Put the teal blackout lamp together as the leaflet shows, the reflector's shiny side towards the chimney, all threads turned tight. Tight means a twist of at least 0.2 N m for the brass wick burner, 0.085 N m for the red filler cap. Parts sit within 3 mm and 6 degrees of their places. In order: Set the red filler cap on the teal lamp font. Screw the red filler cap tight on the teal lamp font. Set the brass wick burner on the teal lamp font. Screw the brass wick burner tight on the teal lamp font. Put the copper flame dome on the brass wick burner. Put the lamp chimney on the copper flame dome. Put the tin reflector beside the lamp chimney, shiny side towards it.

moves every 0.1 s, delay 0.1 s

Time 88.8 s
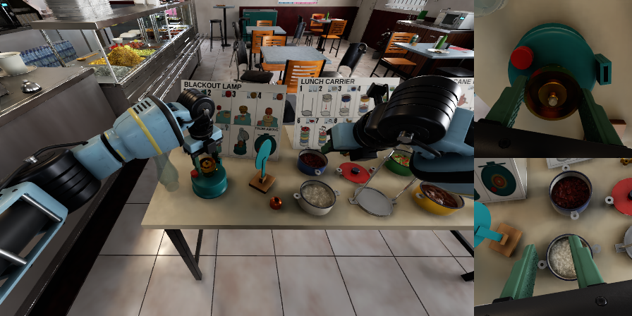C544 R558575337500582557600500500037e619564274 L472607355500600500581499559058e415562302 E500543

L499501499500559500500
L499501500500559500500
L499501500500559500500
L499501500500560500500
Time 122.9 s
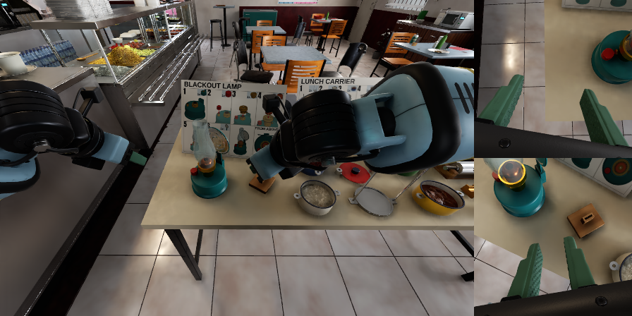C544 R509575325476582551582488557026e598528292 L430575332499583556596516477065e366561271 E500543

done
